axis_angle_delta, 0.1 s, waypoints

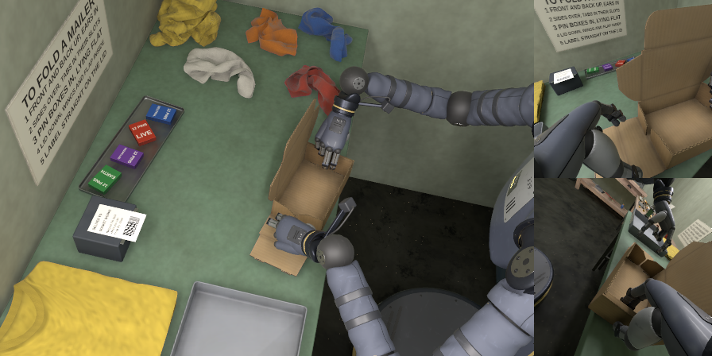R 517 -150 35, 1 4 -100, 2 100 4, 12, tips 15 34 123, 23 62 124, 6 61 123, -10 44 55, -22 42 51. L 522 125 85, 1 -48 -88, -100 7 -4, 75, tips 15 -1 125, 23 -91 126, 6 -91 126, -10 -40 66, -21 -39 60. Base. Camera 397 848 1246, 17 -58 -80, -92 -38 7

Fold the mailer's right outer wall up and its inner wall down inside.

right position: 0.0 -0.1 -0.1; rotation: -0.25 0.95 -0.17 0.5; gripper: 2.8; thumb: 0.0 -1.2 0.1; index: 0.0 1.0 0.1; middle: 0.0 1.0 0.1; ring: 0.0 -0.2 0.5; little: 0.1 -0.2 0.3
left position: 0.2 0.6 0.0; rotation: 0.95 0.18 -0.24 2.6; gripper: 7.2; thumb: 0.0 -0.1 0.0; index: 0.0 0.3 0.0; middle: 0.0 0.4 0.0; little: 0.0 0.0 0.0
base: 0.0 0.0 0.0
